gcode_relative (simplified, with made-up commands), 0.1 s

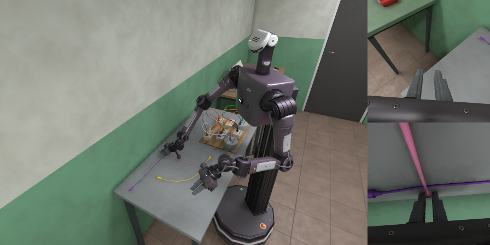R 618 -313 15, 56 -55 -61, 70 72 0, 11. L 526 304 270, 73 1 -68, 0 -100 -1, 19. Base. Camera 691 915 1095, -17 -81 -56, -97 24 -4

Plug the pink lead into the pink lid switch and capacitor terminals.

T1 G91 G1 X0.5 Y0.0 Z2.8 A0.0 B0.0 C0.0 S0.1
